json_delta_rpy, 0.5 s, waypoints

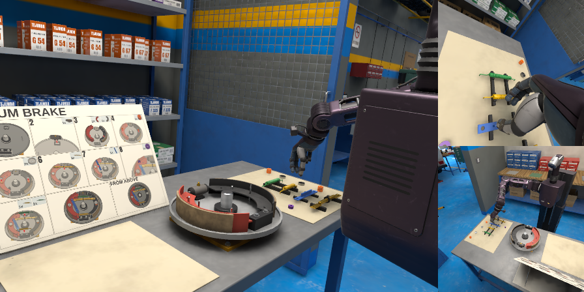R 560 -265 93, -8 5 -100, 93 -35 -9, 32, tips 13 17 104, 20 62 106, 5 62 105, -8 34 56, -18 32 50. Base. Camera -201 473 378, 84 -49 -22, -49 -87 8

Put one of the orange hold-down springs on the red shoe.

{"arm": {"position": {"x": 26.3, "y": -130.5, "z": -17.5}, "rotation": {"roll": -2.3, "pitch": -4.1, "yaw": 35.6}, "grip": 0.41, "thumb": {"thumb_x": -0.1, "thumb_y": 0.1, "thumb_z": 0.0}, "index": {"index_x": 0.0, "index_y": 0.1, "index_z": 0.0}, "ring": {"ring_x": 0.0, "ring_y": 0.0, "ring_z": 0.1}, "little": {"little_x": 0.6, "little_y": 0.1, "little_z": -0.8}}}
